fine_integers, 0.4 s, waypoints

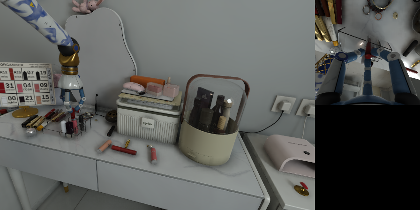R 530 115 102, -7 -2 -100, 46 -89 -1, 18, tips 0 -16 147, 15 9 147, -15 9 147. Base. Camera 370 -594 419, 63 67 -39, 75 -65 9
53047,11538,10171,30453,7394,-1187,1827,0,-1571,14693,1540,908,14657,-1508,948,14684,0,0,0

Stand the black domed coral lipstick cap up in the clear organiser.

53217,11278,11937,30456,7684,-1034,1882,0,-1710,14688,1540,808,14657,-1512,850,14685,2,20,-2
